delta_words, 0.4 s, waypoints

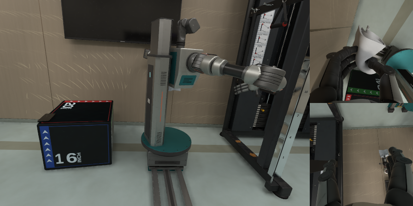R 700 231 1199, -11 57 81, -99 0 -14, 126, tips 0 -76 145, 23 74 147, 0 74 147, -23 74 147. L 254 300 1879, 0 100 0, 36 0 -93, 16, tips 0 16 145, 23 -15 147, 0 -18 147, -23 -14 147. Base. Camera 944, 2 29 96, 100 -6 0

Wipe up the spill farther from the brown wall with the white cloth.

R right 0 tipaway 0t500500500i500500500m500500500r500500500 L left 1 tipaway 0 close 15t500498499i500501499m500503499r500501500 B500501350
